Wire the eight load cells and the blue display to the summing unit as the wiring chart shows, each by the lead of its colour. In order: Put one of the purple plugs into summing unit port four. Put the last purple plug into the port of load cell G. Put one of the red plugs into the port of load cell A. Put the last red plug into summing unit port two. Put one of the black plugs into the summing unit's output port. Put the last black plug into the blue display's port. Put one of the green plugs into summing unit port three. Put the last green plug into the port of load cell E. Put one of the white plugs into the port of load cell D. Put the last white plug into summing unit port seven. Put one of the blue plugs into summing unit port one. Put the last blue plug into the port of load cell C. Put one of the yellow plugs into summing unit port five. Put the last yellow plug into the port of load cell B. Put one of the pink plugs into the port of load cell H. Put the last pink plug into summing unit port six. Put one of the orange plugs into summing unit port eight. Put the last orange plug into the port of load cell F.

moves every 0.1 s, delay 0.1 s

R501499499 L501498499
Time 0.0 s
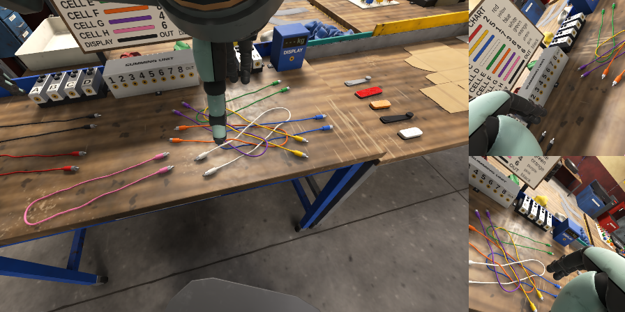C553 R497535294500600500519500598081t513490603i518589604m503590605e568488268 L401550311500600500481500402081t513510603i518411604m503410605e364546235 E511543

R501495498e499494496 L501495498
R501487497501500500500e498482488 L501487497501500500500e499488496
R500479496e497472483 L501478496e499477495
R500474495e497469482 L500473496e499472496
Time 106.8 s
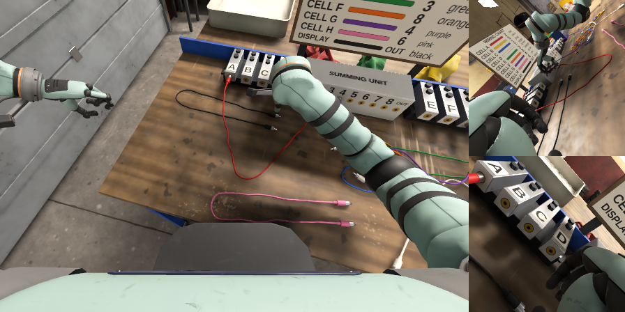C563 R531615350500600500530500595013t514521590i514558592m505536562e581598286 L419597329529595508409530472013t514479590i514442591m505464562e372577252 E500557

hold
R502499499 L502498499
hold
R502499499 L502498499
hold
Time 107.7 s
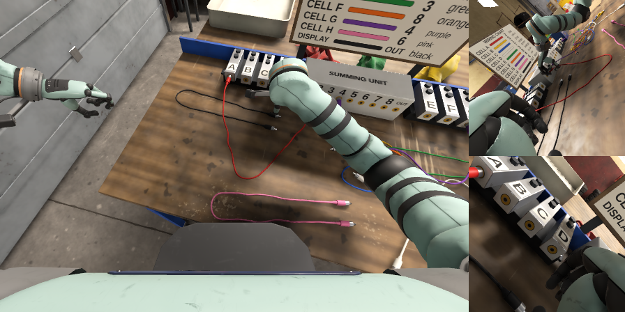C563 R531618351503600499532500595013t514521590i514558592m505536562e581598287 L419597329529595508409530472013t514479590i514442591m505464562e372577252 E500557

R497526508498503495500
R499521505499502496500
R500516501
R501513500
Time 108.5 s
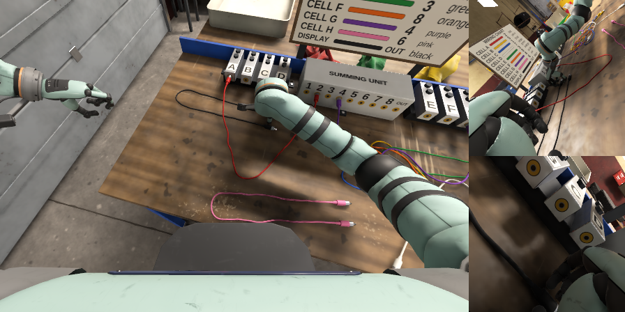C563 R530633354509600497535500594013t514521590i514558592m505536562e577599287 L419597329529595508409530472013t514479590i514442591m505464562e372577252 E500557

Rt500503500i500497500
Rt501505500i501495500
hold
Ri501495500
Ri500495500
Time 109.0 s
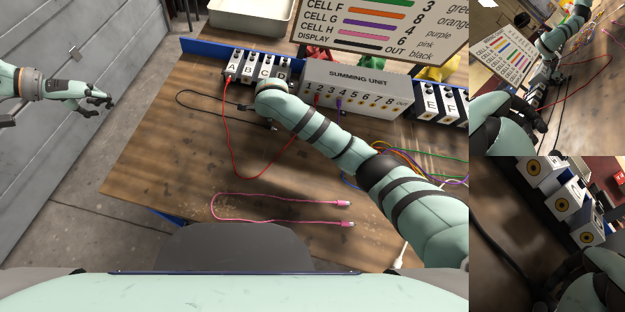C563 R530633354509600497535500594007t515526590i515554592m505536562e577599287 L419597329529595508409530472013t514479590i514442591m505464562e372577252 E500557

Rt500501500i500495500
Rt500502500i501495500
Rt500501499i501497498
Rt501509495i502490494m500500498
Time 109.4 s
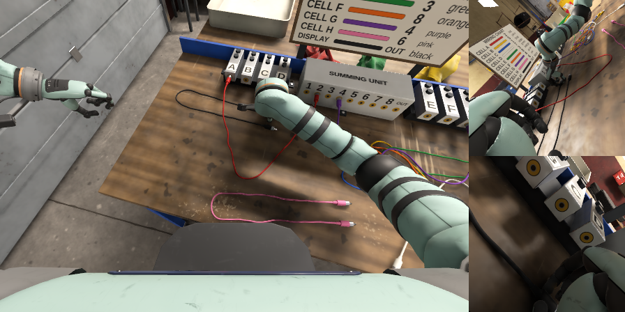C563 R530633354509600497535500594004t515527591i515549592m505536562e577599287 L419597329529595508409530472013t514479590i514442591m505464562e372577252 E500557

Rt502517490i503484488m500500497
Rt502519489i503483488
Rt502520489i504481487m500500497
Rm500500497
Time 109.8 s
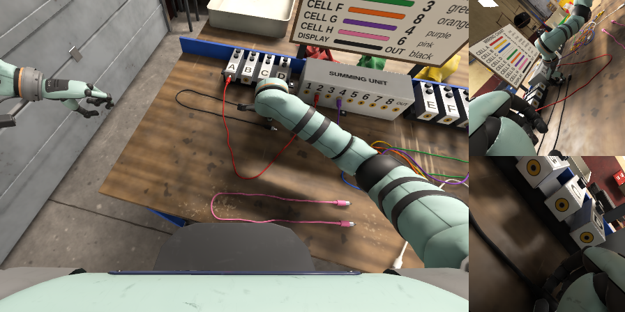C563 R530633354509600497535500594002t515528589i516548591m505536560e577599287 L419597329529595508409530472013t514479590i514442591m505464562e372577252 E500557

hold
Ri504481486m500500497
R501497499
R501489499
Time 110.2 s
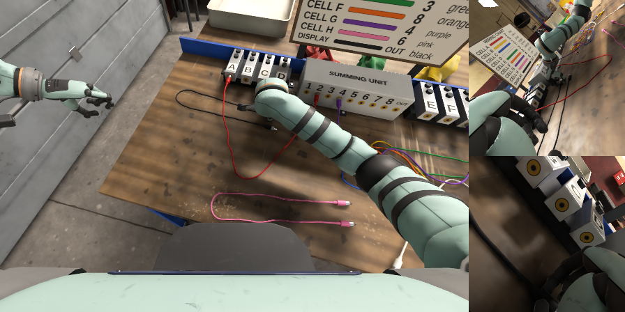C563 R530633354509600497535500594002t515528590i516548592m505536556e577599287 L419597329529595508409530472013t514479590i514442591m505464562e372577252 E500557

R500478499m500500498e499495506
R500466499e497493508
R501455499500497499500e494492509
R500446498499490496500t503519488m500501499e495488512
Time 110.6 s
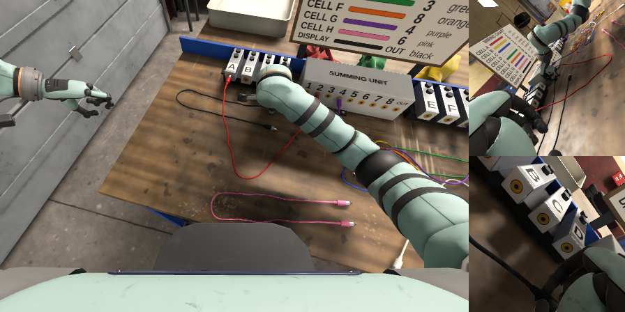C563 R530621354509600497534500594002t514528590i515548592m505536554e576597289 L419597329529595508409530472013t514479590i514442591m505464562e372577252 E500557

R500441496498484493500e496483516
R500438495498479492500e497479518
R500437495499476491500e500473520
R500436495500475490500e512456524
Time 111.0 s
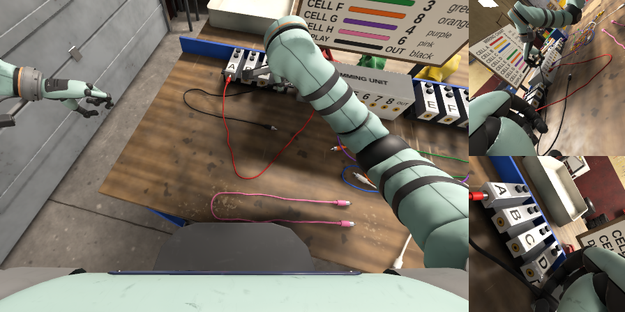C563 R530596353519598499508499600002t515528590i515548592m505537553e575591295 L419597329529595508409530472013t514479590i514442591m505464562e372576252 E500557

R499436495500476490500e524437526
R500437494501478490500e527425521
R501437493502480490500e523422514
R500436492503484489500e515425507
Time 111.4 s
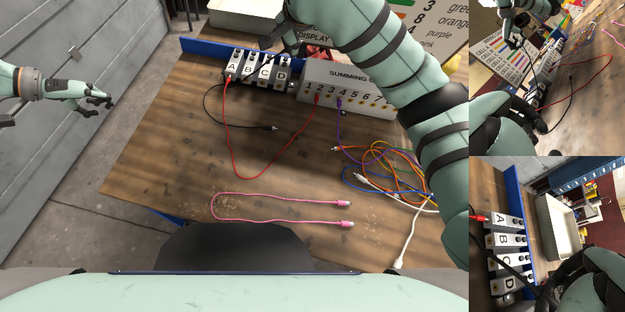C563 R530569351534594510473499596002t515528590i515548592m505537553e583566304 L419597329529595508409530472013t514479590i514442591m505464562e372577252 E500557

R500436492503488488500e504434503
R500436493504491487500e497438499
R499438493506493486500e493439495
R499438493507497485500e490440491 Le501501502
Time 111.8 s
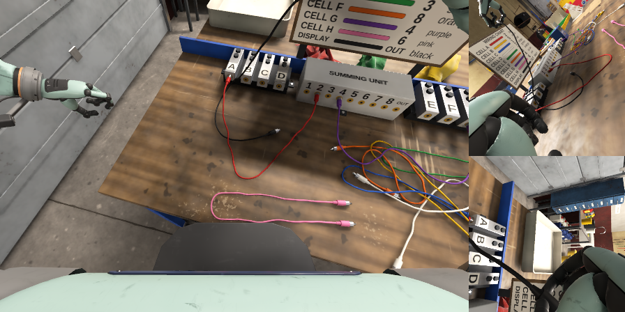C563 R530542349548584523457500590002t515528590i515548592m505537553e586536306 L419597329529595508409530472013t514479590i514442591m505464562e372576252 E500557

R500438492508499485500e487441486
R500438492508500485500e486444482
R500438492508500485500e483451481
R500438492508500485500e481458481
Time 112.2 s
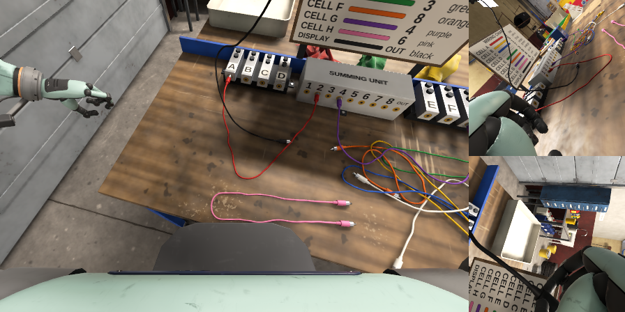C563 R530514347566568533455500590002t515528590i515548592m505537553e581509300 L419597329529595508409530472013t514479590i514442591m505464562e372577252 E500557

R500440492508500484500e481465481
R500440493509499484500e481470482
R500439493509499484500e481474482
R500439493508500485500e479480487
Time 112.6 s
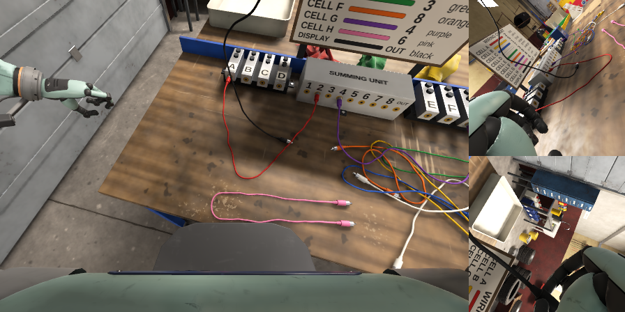C563 R529487344579546540455500589002t515528590i515548592m505537553e573492291 L420597329529595508409530472013t514479590i514442591m505464562e372577252 E500557

R501441493508500486500
R501447494507500488500
R501455496505500490500
R501459498504499492500
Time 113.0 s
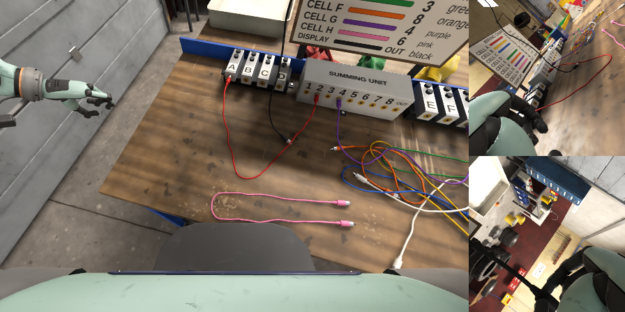C563 R529462342587526543456500590002t515528590i515548592m505537553e564485286 L420598329529595508409530472013t514479590i514442591m505464562e372577252 E500557

R501462498504499494500
R501463498504500495500
R501464498504500495500
R501467498503499496500
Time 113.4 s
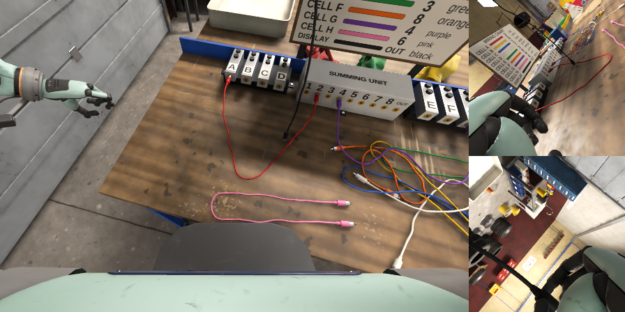C563 R529445342588517544456500590002t515529590i515548592m505537553e555482283 L420597329528595508409530472013t514479590i514442591m505464562e372577252 E500557

R501473499502499497500
R502484500
R502495500501500499500
hold
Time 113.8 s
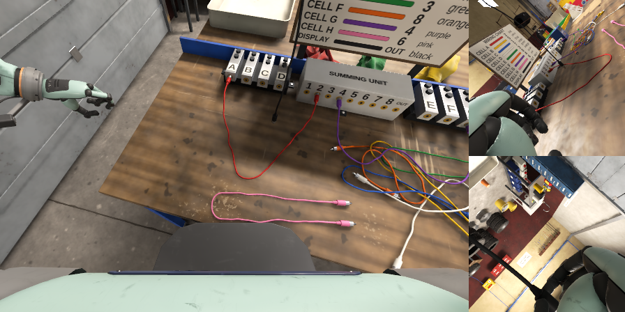C563 R530436342589513544455500589002t515528590i515548592m505537553e547479278 L420597330529595508409530472013t514479590i514442591m505464562e372577252 E500557

hold
hold
hold
R501499497
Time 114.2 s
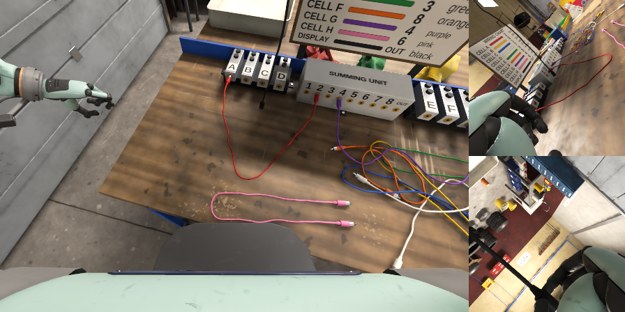C563 R529436342589512544455500590002t515528590i515548592m505537553e547479278 L420597329529595508409530472013t514479590i514442591m505464562e372577252 E500557

R502499497
hold
R502499498
hold
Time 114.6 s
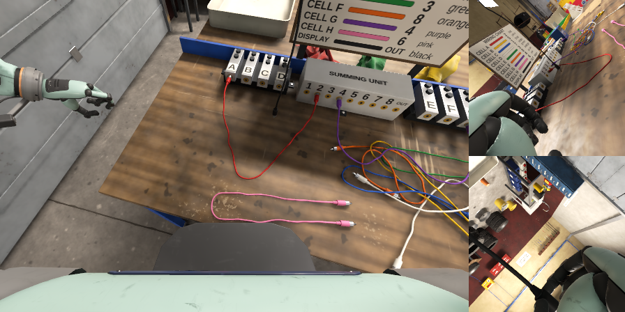C563 R530436342589512544455500589002t515528590i515548592m505537553e547479278 L420597329529595508409530472013t514479590i514442591m505464562e372577252 E500557

hold
hold
hold
hold
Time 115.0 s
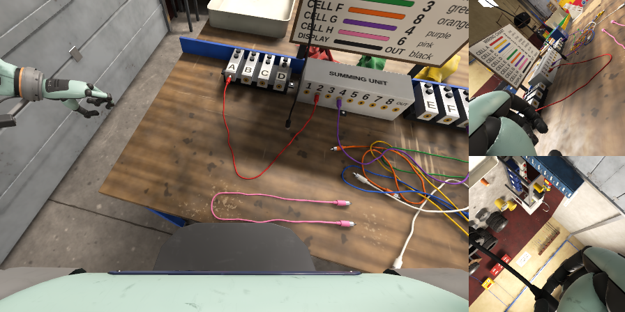C563 R529436342589512544455500589002t515528590i515548592m505537553e547479278 L420597329529595508409530472013t514479590i514442591m505464562e372577252 E500557

hold
hold
Rt504519489i505481485m500500499
hold
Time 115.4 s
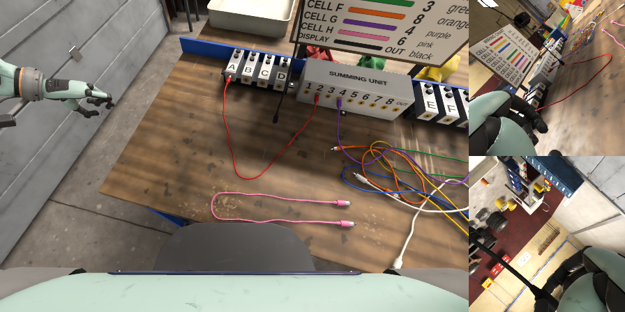C563 R529436342589512544455500589002t515528590i515548592m505537553e547479278 L420597329529595508409530472013t514479590i514442591m505464562e372577252 E500557

hold
hold
hold
hold
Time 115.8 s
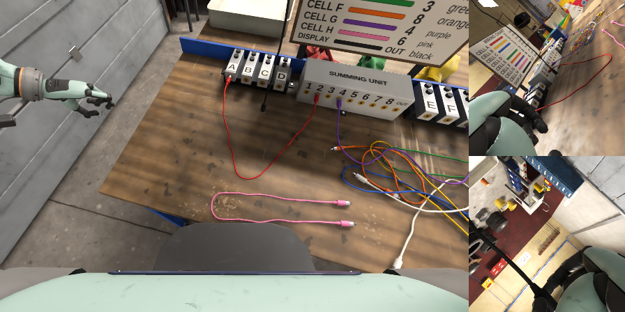C563 R529436342589512544455500589002t517528590i515548592m505537552e547479278 L420597329529595508409530472013t514479590i514442591m505464562e372577252 E500557

hold
hold
hold
hold
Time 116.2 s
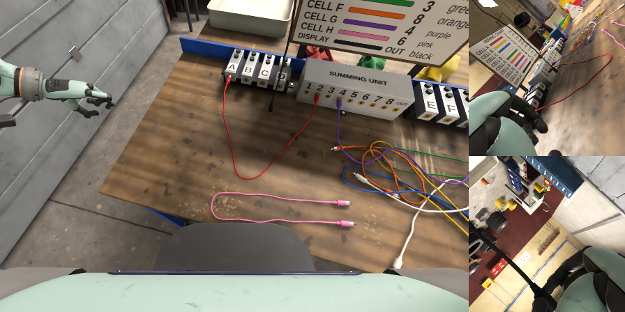C563 R529436342589512544455500589002t517528590i515548592m505537552e547479278 L420597329529595508409530472013t514479590i514442591m505464562e372577252 E500557

hold
hold
hold
hold
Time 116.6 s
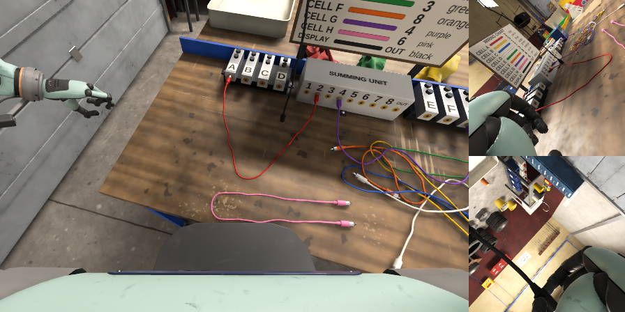C563 R529436342589512544455500589002t517528590i515548592m505537552e547479278 L420597329529595508409530472013t514479590i514442591m505464562e372577252 E500557

hold
hold
hold
hold
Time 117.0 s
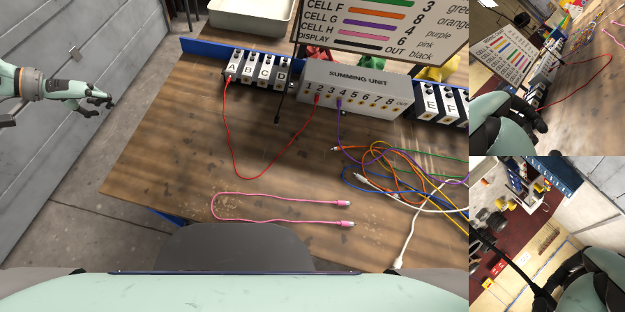C563 R529436342589512544455500589002t517528590i515548592m505537552e547479278 L420597329529595508409530472013t514479590i514442591m505464562e372577252 E500557

hold
hold
hold
Rt501519489
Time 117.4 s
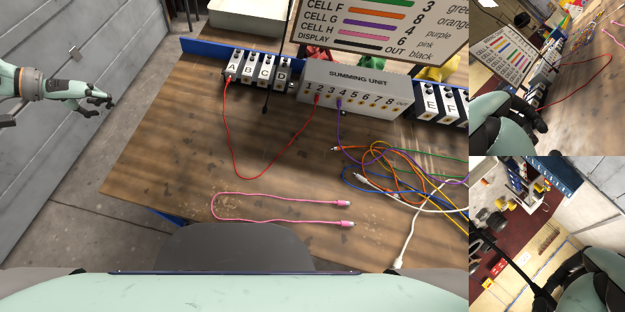C563 R529436342589512544455500589002t517528590i515548592m505537552e547479278 L420597329529595508409530472013t514479590i514442591m505464562e372577252 E500557

hold
hold
hold
hold
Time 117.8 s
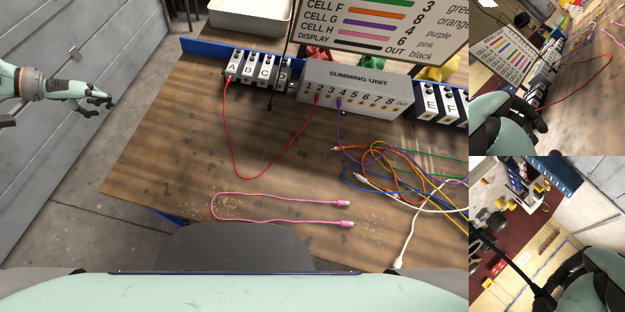C563 R529436342589512544455500589002t517528590i515548592m505537552e547479278 L420597329529595508409530472013t514479590i514442591m505464562e372577252 E500557

hold
hold
hold
hold
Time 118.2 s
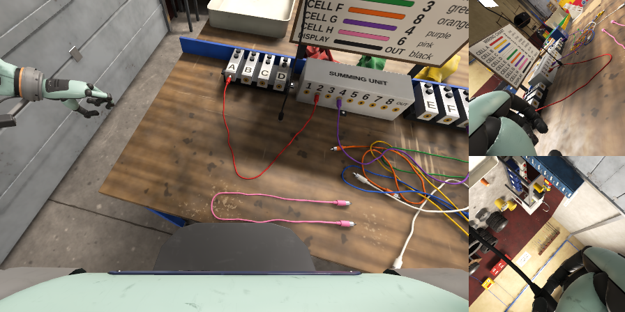C563 R529436342589512544455500589002t517528590i515548592m505537552e547479278 L420597329529595508409530472013t514479590i514442591m505464562e372577252 E500557

hold
hold
hold
hold
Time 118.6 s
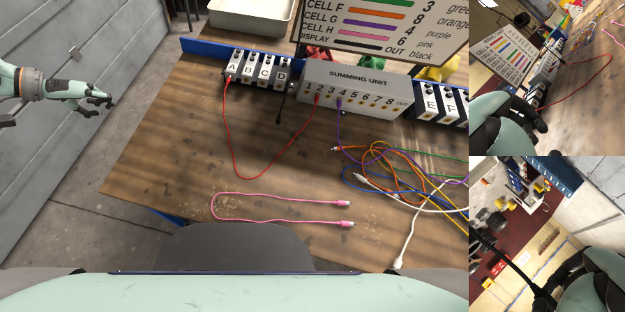C563 R529436342589512544455500589002t517528590i515548592m505537552e547479278 L420597329529595508409530472013t514479590i514442591m505464562e372577252 E500557

hold
hold
hold
hold
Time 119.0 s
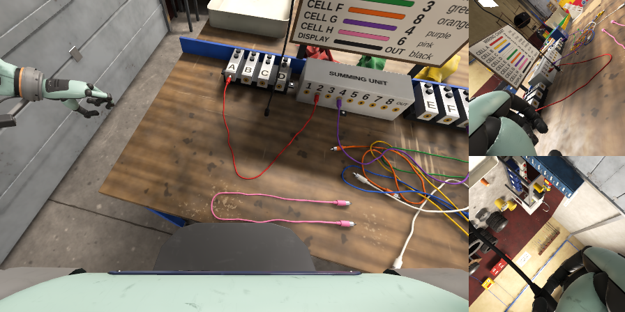C563 R529436342589512544455500589002t517528590i515548592m505537552e547479278 L420597329529595508409530472013t514479590i514442591m505464562e372577252 E500557

B499496500
Rt500519488 B497488500
B494478500
B492469500
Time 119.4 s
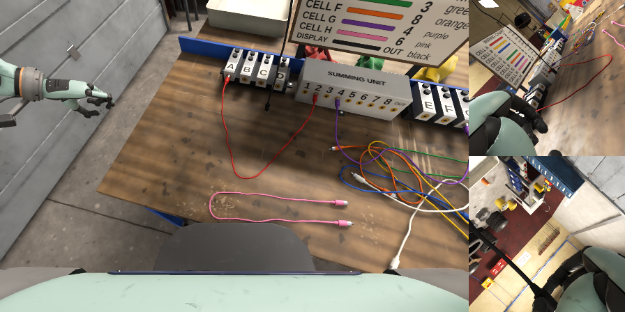C563 R530436342589512544455501590002t516528590i515548592m505537552e548479278 L421598329529595508409530472013t514479590i514442591m505464562e373577252 E500557

B490461499
B488454499
B486448500
B485442500
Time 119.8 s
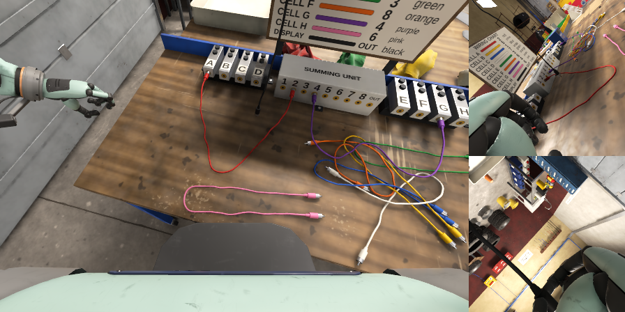C563 R530436342589512544455500590002t516528590i515548592m505537552e546479279 L420597329528595508409530472013t514479590i514442591m505464562e370577253 E500557

B484438499
B483436499
B482434499
B482434499
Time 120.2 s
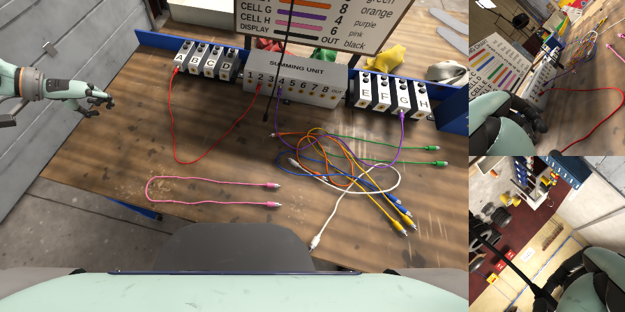C563 R530436342589512544455500590002t516528590i515548592m505537552e544479279 L420597329529595508409530472013t514479590i514442591m505464562e369577253 E500557

B483436499
B484439499
B485443500
B487449500
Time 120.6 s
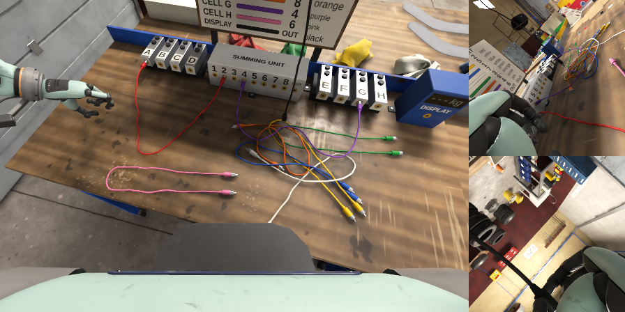C563 R529436342589512544455500589002t516528590i515548592m505537552e543479279 L419597330528596508409530472013t514479590i514442591m505464562e368577253 E500557

B488455499
B490462499
B492471500
B495480500
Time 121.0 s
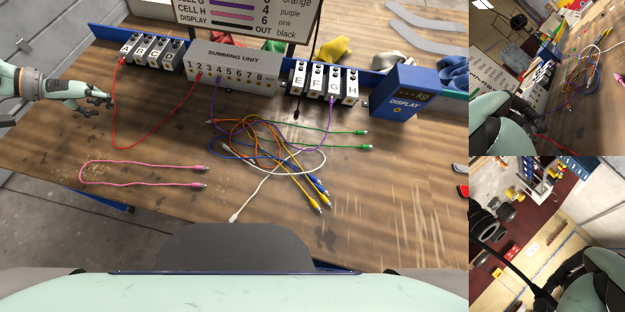C563 R529436342589512544455500589002t516528590i515548592m505537552e544479279 L419597330528596509409529472013t514479590i514442591m505464562e369577253 E500557

L497500499 B497489500
hold
hold
hold
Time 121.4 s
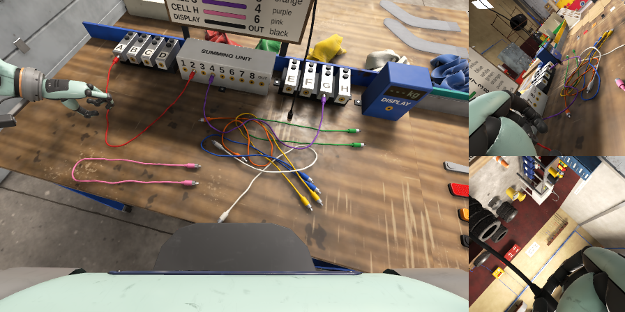C563 R529436342589512544455500589002t516528590i515548592m505537552e546479279 L419597330528596508409530472013t514479590i514442591m505464562e372577252 E500557

hold
hold
hold
hold
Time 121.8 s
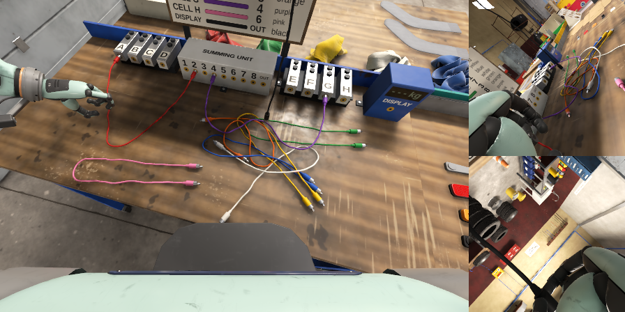C563 R530436342589512544455500589002t516528590i515548592m505537552e547479278 L420597329529595508409530472013t514479590i514442591m505464562e372577252 E500557

hold
Rt500519489i505481485
hold
hold
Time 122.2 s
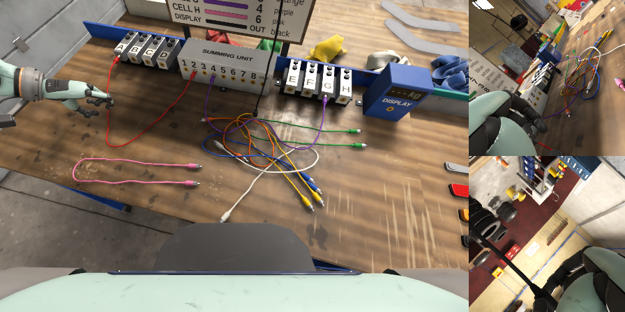C563 R529436342589512544455500589002t516528590i515548592m505537552e547479278 L420598329529595508409530472013t514479590i514442591m505464562e372577252 E500557

hold
hold
hold
R506499495500499500500
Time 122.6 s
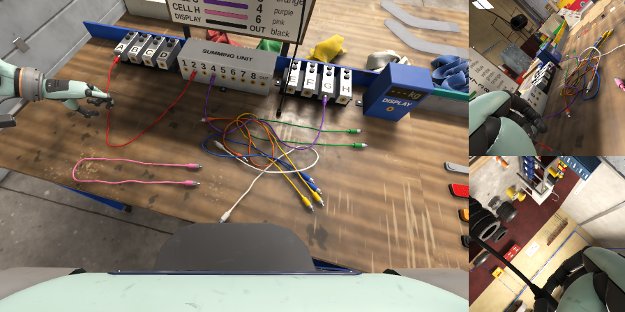C563 R530436342589512544455500589002t516528590i515548592m505537552e547479278 L420597329528595508409530472013t514479590i514442591m505464562e372577252 E500557

R511499491500498500500
R518499487500497500500
R522499484500497500500
R523499483500497501500
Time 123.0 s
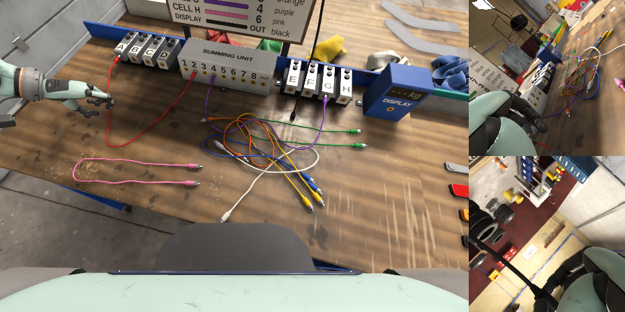C563 R535436338587512548452500588002t515528590i515548592m505537552e555479279 L420598329529595508409530472013t514479590i514442591m505464562e372577252 E500557

R523499483500497501500
R524499482500496500500
R526498480499496500500
R532498477499495501500
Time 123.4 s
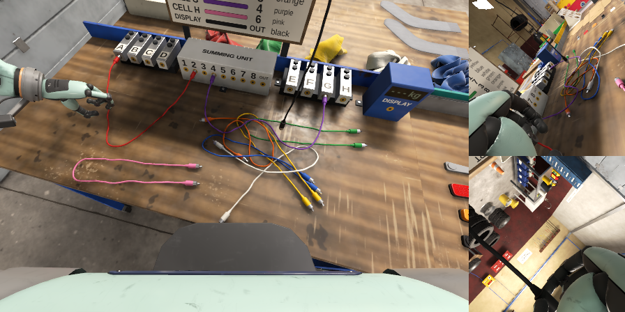C563 R544436331584511553447500585002t515528590i515548592m505537552e568480279 L420598329529595508409530472013t514479590i514442591m505464562e372577252 E500557

R536499473500494501500
R541499470500493500500
R543499469499493500500
R543498469499493501500
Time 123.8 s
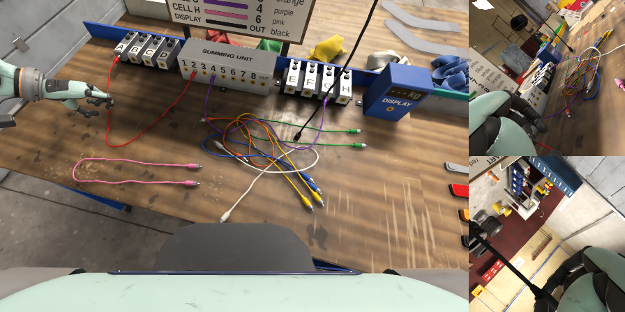C563 R560436320578511561438500579002t515528590i515548592m505537552e585482275 L420597329529595508409530472013t514479590i514442591m505464562e372577252 E500557

R541498470499493501500
R537499473499494501500
R532499476500495500500
R527498480500496500500
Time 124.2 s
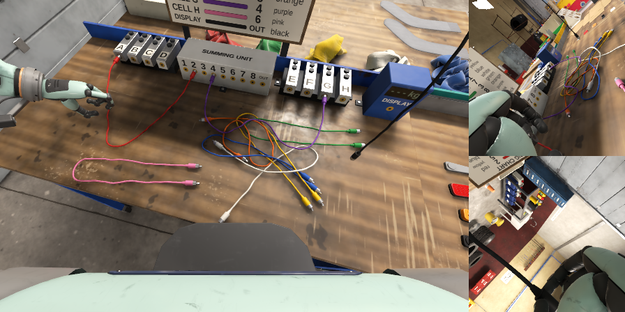C563 R576436308571512569431500572002t515528590i515548592m505537552e600487267 L419597330529595508409530472013t514479590i514442591m505464562e372577252 E500557

R522500484500497501500
R513508490500497501500
R505516495499496500500
R497521501499496500500
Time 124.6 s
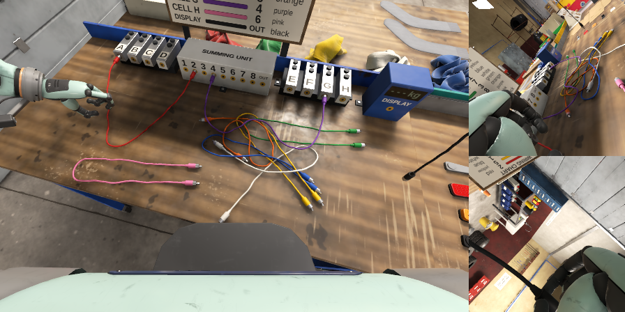C563 R583439303567512573426500568002t515528590i515548592m505537552e608491262 L419597330529595508409530472013t514479590i514442591m505464562e372577252 E500557

R488523506499497501500
R474522511498497502500
R461520514497497503500
R452519517496498503500
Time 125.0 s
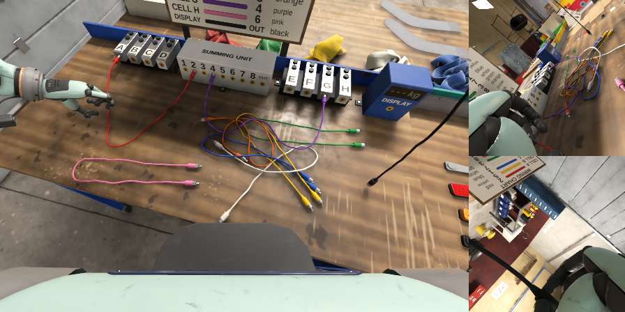C563 R575450307563514576423500564002t515528590i515548592m505537552e611496262 L419597330528596508409530472013t514479590i514442591m505464562e372577252 E500557

R448519520496498503500
R448520521496497503500
R450523520496496503500
R454527520496497504500
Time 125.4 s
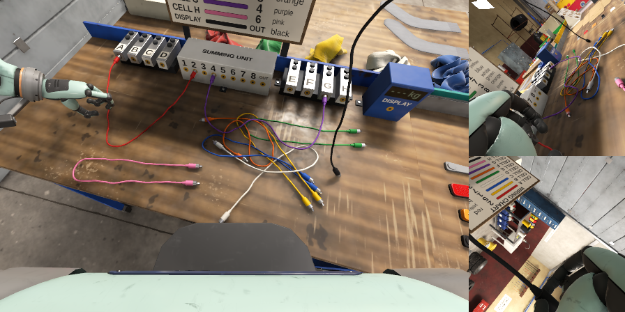C563 R553459316560521577421500562002t515528590i515548592m505537552e603492270 L419598330528595508409530472013t514479590i514442591m505464562e372577252 E500557

R456531521495497504500
R458534521495496504500
R461537520494496504500
R465541519493496505500e482513526
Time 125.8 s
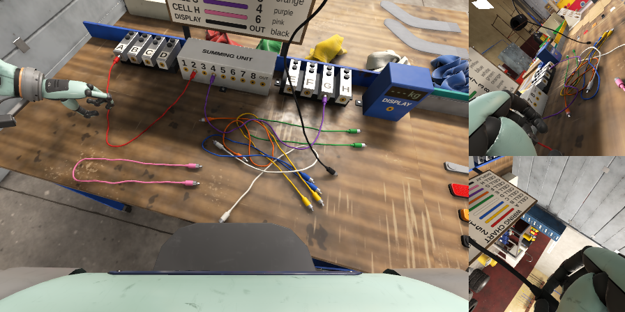C563 R533474326556530577419500559002t515528590i515548592m505537552e593491280 L419598329528595508409530472013t514479590i514442591m505464562e372577252 E500557

R468544517492496506500
R473548515490495507500
R478550512489495508500
R483553509488494508500
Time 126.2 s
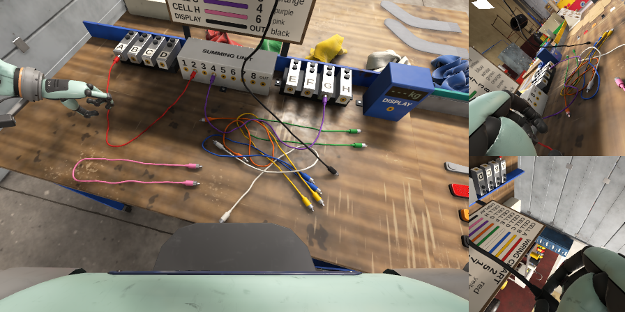C563 R518495334548546575416500554002t515528590i515548592m505537552e587497289 L420597329529595508409530472013t514479590i514442591m505464562e372577252 E500557

R487555507487494508500
R490555506486495508500
R491556506486495508500e505538518
R493557505486494507500
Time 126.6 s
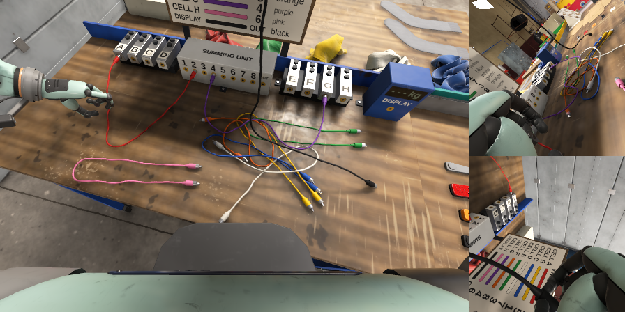C563 R512521337536565567412500547002t514528590i515548592m505537552e587508297 L420597329529595508409530472013t514479590i514442591m505464562e372577252 E500557

R496557505487495507500
R499558504487495506500
R501558504487495506500
R502558504487495506500
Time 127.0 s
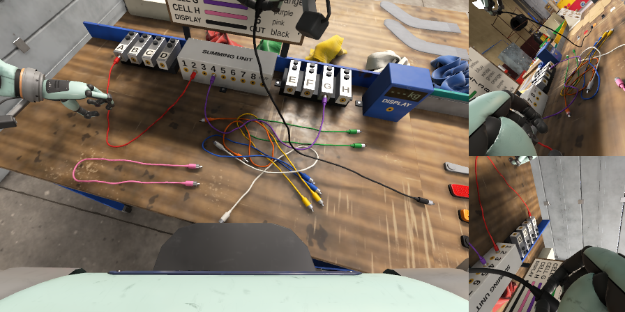C563 R509548340524580555408500540002t514528590i515548592m505537552e591527302 L420598329529595508409530472013t514479590i514442591m505464562e372577252 E500557

R502558505486495506500
R504558506486496506500
R506556508486496505500e507546495
R507554509486496505500
